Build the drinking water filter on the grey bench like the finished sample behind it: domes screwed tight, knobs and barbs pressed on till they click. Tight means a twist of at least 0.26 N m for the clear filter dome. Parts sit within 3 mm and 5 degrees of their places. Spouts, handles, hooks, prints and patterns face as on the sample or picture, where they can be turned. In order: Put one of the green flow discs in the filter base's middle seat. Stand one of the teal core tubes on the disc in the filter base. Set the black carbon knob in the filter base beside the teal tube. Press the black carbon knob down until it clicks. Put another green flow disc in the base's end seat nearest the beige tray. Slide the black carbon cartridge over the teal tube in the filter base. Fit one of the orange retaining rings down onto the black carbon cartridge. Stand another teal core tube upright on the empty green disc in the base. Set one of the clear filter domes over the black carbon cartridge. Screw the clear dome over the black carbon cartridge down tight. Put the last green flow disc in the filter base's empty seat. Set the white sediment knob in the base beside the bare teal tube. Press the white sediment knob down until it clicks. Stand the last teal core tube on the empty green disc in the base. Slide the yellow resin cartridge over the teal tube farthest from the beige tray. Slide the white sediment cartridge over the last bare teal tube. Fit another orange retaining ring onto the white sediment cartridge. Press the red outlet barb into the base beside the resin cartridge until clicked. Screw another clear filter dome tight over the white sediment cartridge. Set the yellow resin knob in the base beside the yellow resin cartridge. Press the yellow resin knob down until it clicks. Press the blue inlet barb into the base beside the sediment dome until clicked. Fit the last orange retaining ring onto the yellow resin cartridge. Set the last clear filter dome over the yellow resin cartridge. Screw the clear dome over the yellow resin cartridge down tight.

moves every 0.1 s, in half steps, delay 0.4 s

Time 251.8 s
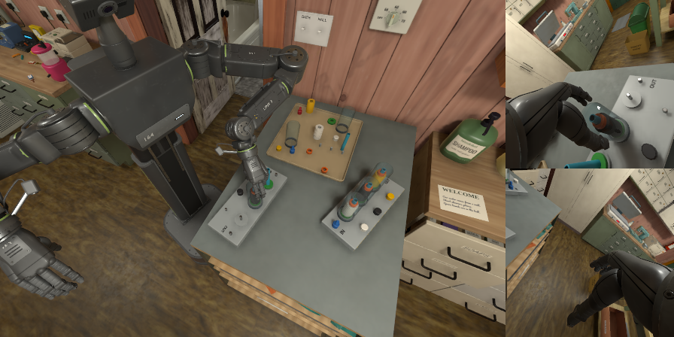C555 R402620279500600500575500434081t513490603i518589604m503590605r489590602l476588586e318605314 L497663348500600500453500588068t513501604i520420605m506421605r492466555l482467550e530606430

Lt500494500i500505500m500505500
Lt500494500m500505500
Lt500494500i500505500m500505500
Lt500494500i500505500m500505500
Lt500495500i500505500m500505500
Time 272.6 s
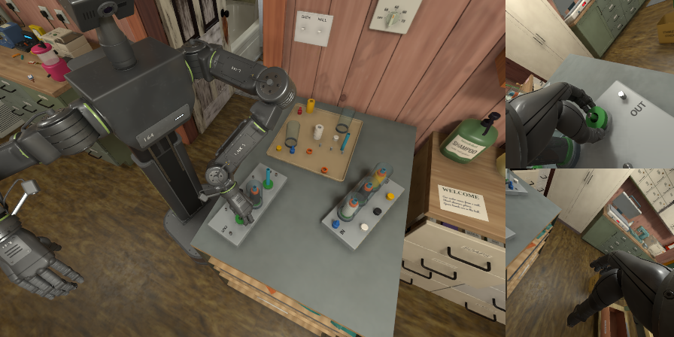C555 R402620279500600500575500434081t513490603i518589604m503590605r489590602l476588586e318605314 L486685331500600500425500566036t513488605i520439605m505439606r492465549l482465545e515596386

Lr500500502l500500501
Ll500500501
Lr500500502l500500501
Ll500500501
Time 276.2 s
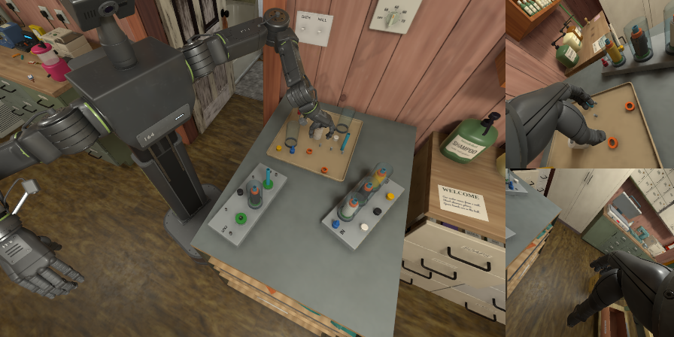C555 R402620280500600500575500434081t513490603i518589604m503590605r489590602l476588586e318605314 L562661404499600500400499500048t513491605i520431605m505430606r492466555l482467550e518595474

L574594571499472497500
L551598550499476497500
L531590530501482498500
L513568513
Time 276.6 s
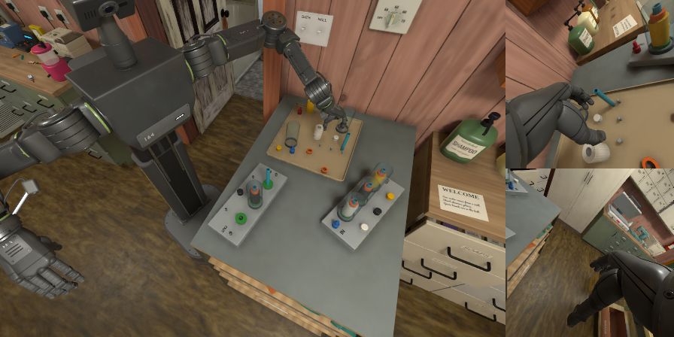C555 R402620280500600500575500434081t513490603i518589604m503590605r489590602l476588586e318605314 L578668420499600500401499484048t513491605i520431605m505430606r492466555l482467550e516598477

L502540504501494498500
hold
hold
hold
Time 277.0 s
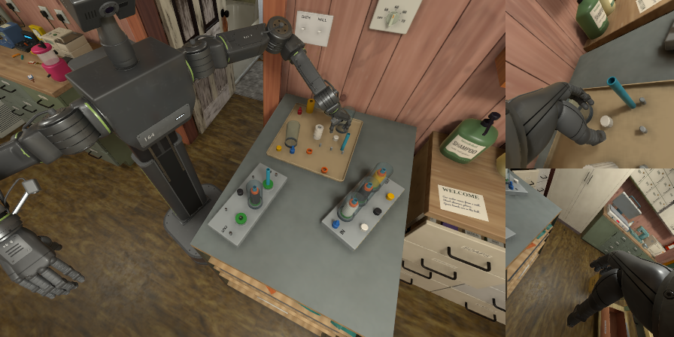C555 R402620280500600500575500434081t513490603i518589604m503590605r489590602l476588586e318605314 L588683430499600500404499471048t513491605i520431605m505430606r492466555l482467550e520601471

hold
hold
hold
L498498499
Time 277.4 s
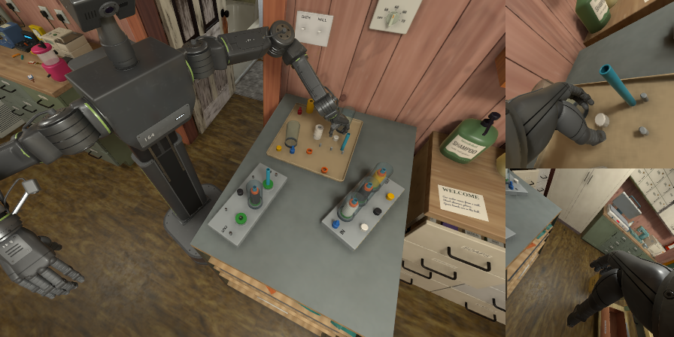C555 R402620280500600500575500434081t513490603i518589604m503590605r489590602l476588586e318605314 L589688431500600500405500468048t513491605i520431605m505430606r492466555l482467550e521603468

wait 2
L498506499t500495500i500505500m500505500
L498514499
L498520499t500495500i500505500m500505500
L500520500t500496500i500506500m500506500
L499518502t500496500i500505500m500506500
L499514502t500496500i500506500m500506500
Lt500496500i500506500m500506500
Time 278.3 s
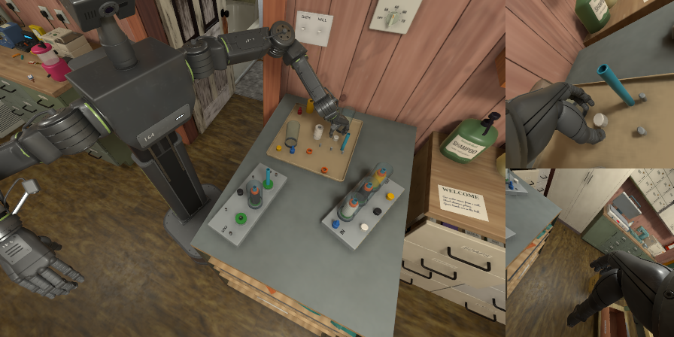C555 R402620280500600500575500434081t513490603i518589604m503590605r489590602l476588586e318605314 L589689430500600500405500468042t513488605i520434605m505433606r492466555l482467550e522603467

L497504501t499496500i500506500m500506500
Lt499495500i500506500m500506500
Lt500495500i500506500m500506500
Lt500495500i500506500m500506500
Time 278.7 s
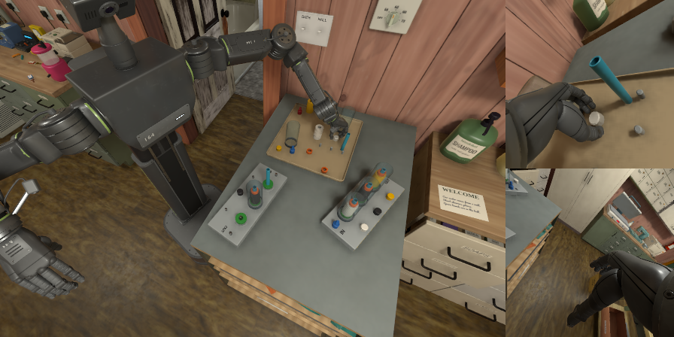C555 R402620280500600500575500434081t513490603i518589604m503590605r489590602l476588586e318605314 L589692430500600500405500468031t513483605i520440605m505440606r492466555l482467550e522604466

Lt500497499i499502499m500502499
Lt501491497i499504498m500504497r500500499l501500499
Lt502485495i498506497m500506496r500500497l501500498
Lt502483496i499507498m500507497
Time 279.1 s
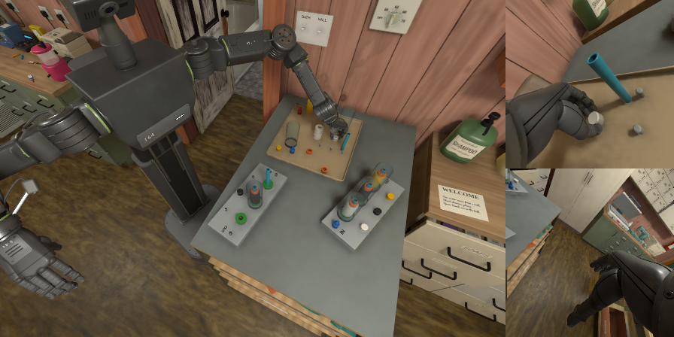C555 R402620280500600500575500434081t513490603i518589604m503590605r489590602l476588586e318605314 L589693430500600500405500468020t512479605i520447606m505447606r492466555l482467550e523604465

Ll501500498
L499484502t501485496r500500498l501500498
L499456502r500500498
L500422500500502500500i498508497r500500498l500500498
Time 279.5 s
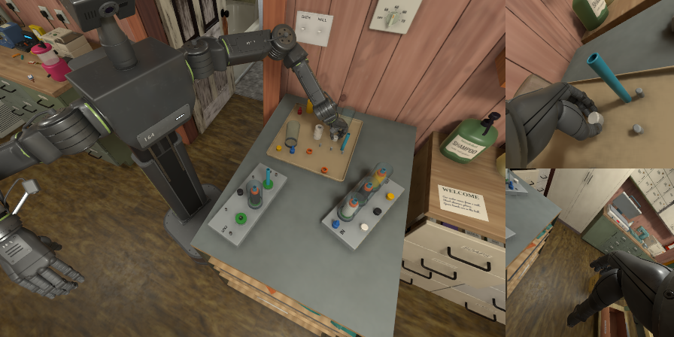C555 R402620280500600500575500434081t513490603i518589604m503590605r489590602l476588586e318605314 L589693430500600500405500468017t513478604i520448605m505448605r492466554l482467549e523604465

L498392499500504500500
L496384495500514500500r500500498l500500498
L495394490500528500500
L493408477500540500500
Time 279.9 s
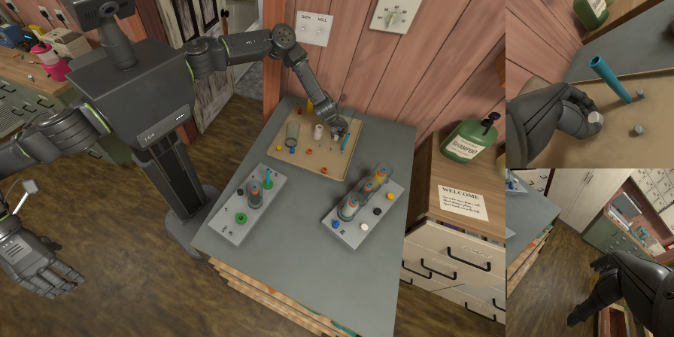C555 R402620280500600500575500434081t513490603i518589604m503590605r489590602l476588586e318605314 L589691430500600500405500468017t513477604i521448606m506448605r492466551l483467547e522604466

L492420463500548500500r500499498l500499499
L489428446500550500500
L484434431500552500500
L479438419498550499500
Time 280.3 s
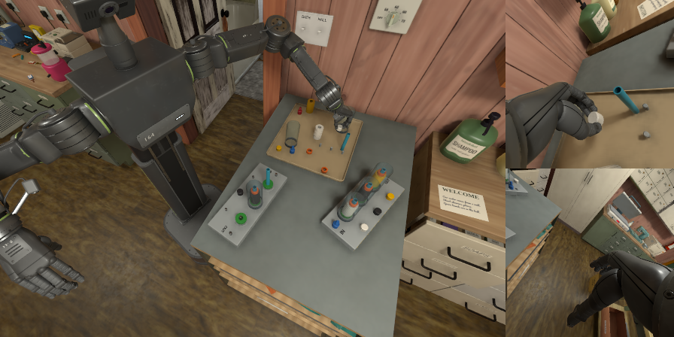C555 R402620280500600500575500434081t513490603i518589604m503590605r489590602l476588586e318605314 L589674429500600500403500474017t512478604i520448605m506448605r492466549l482467545e518600474

L474444409498550499500
L470450404498550499500
L465458401500552500500
L458462399500552500500
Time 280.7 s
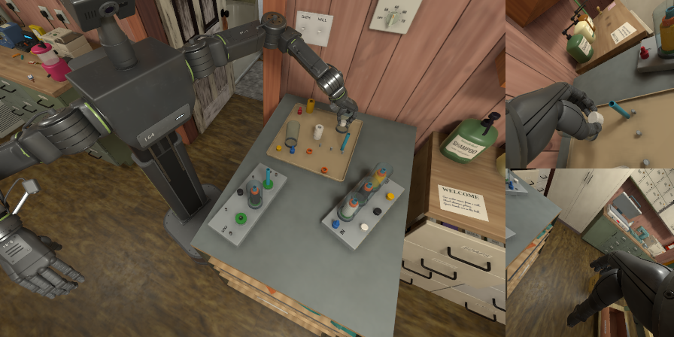C555 R402620280500600500575500434081t513490603i518589604m503590605r489590602l476588586e318605314 L588662422500600501400500501017t512478604i520448605m506448605r492466548l482466544e516599477

L453466401499552502500e518478467
L447470402499550502500e519478465
L441472405499550502500
L433478410500550500500
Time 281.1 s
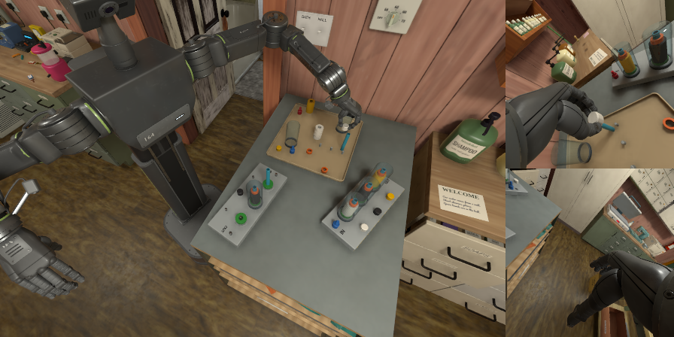C555 R402620280500600500575500434081t513490603i518589604m503590605r489590602l476588586e318605314 L583654406500600500404500529017t512478604i520448605m506448605r492466548l482466544e518597474

L426480415498552499500
L417482421498552499500
L408484427497552501500
L396486436499550502500
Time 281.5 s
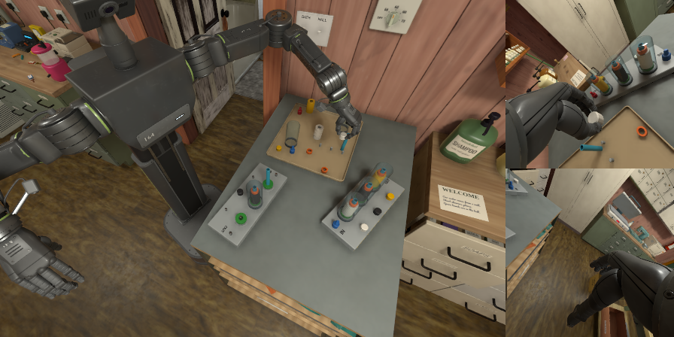C555 R402620280500600500575500434081t513490603i518589604m503590605r489590602l476588586e318605314 L576649390500600501416500555017t512478604i520448605m506448605r492466548l482466544e521594469

L384490445499550502500
L373492458500550500500e502492492
L362496469500548500500e500494500
L355500484499546502500e497494505
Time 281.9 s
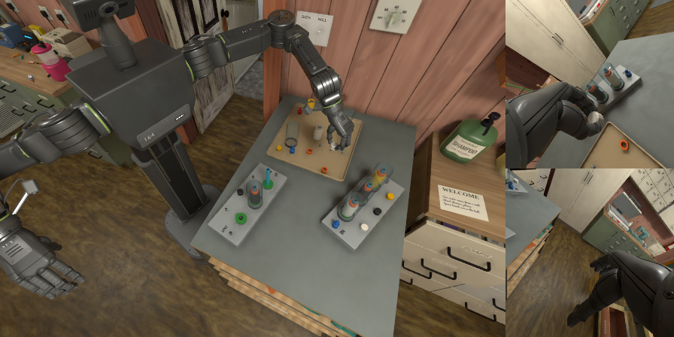C555 R402620279500600500575500434081t513490603i518589604m503590605r489590602l476588586e318605314 L563646377501600500435500576017t512478604i520448605m506448605r492466548l482466544e523593465

L352506496499542502500
L353514511501538503500
L354522521501534503500
L359536531501532503500
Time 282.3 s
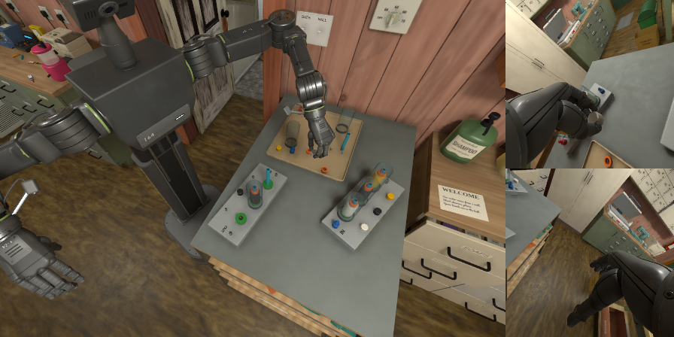C555 R402620279500600500575500434081t513490603i518589604m503590605r489590602l476588586e318605314 L544644368501600500459500591017t512478604i520448605m506448605r492466548l482466544e523592464

L366548535499528502500
L379570536499528502500
L400592533501526503500
L427612528501522503500e508534484
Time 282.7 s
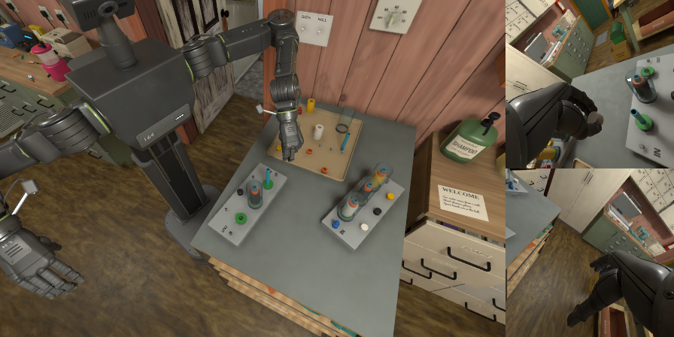C555 R402620279500600500575500434081t513490603i518589604m503590605r489590602l476588586e318605314 L521646368501600500480500598017t512478604i520448605m506448605r492466548l482466544e522592465

L454624518e511542471
L477618511500508500500
L489602507i499507498r499499499l500499499
L495570504
